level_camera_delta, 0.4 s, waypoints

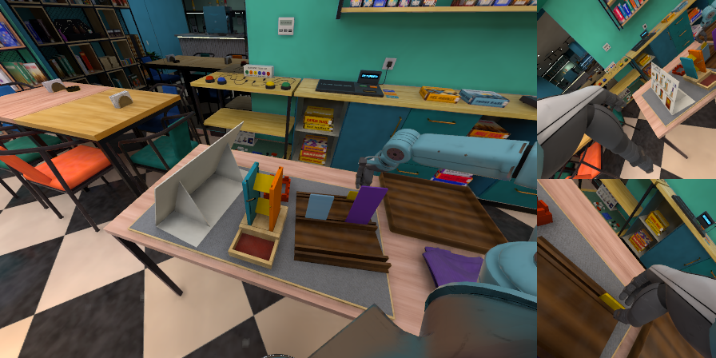R 338 463 464, -3 97 -22, 13 22 97, 19, tips 15 30 125, 21 64 126, 4 63 126. L -575 10 120, 7 99 9, -29 10 -95, 96, tips 15 12 123, 21 -106 124, 4 -106 125. Base. Head -28 42. Camera 1314, 0 67 74, 100 0 0

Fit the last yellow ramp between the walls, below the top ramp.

R501527503501501499488t500507500i500493500m500494500 L500500500
